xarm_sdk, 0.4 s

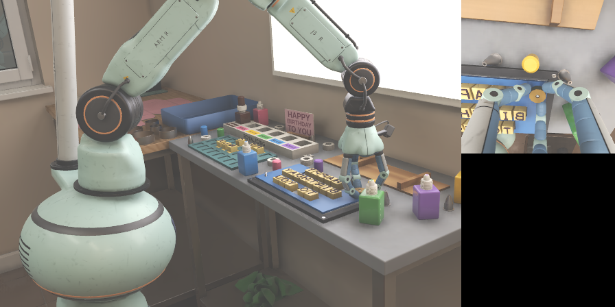R 417 -285 31, 0 0 -100, -45 -89 0, 27, tips 0 -22 146, 19 6 145, -16 16 145. Base. Camera -303 -1029 471, 45 84 -31, 86 -50 -9
arm.set_servo_cartesian([417.0, -285.1, 30.7, -180.0, 0.1, -26.9])
arm.set_gripper_position(161)
arm.move_thumb(0.0, -21.9, 145.5)
arm.move_index(18.9, 5.7, 145.0)
arm.move_middle(-16.4, 15.8, 145.4)
base.move(0.0, 0.0, 0.0)

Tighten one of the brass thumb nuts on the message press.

arm.set_servo_cartesian([417.2, -284.6, 40.2, -180.0, 0.0, -27.1])
arm.set_gripper_position(178)
arm.move_thumb(0.0, -23.1, 145.5)
arm.move_index(19.5, 7.2, 145.0)
arm.move_middle(-18.9, 15.9, 146.1)
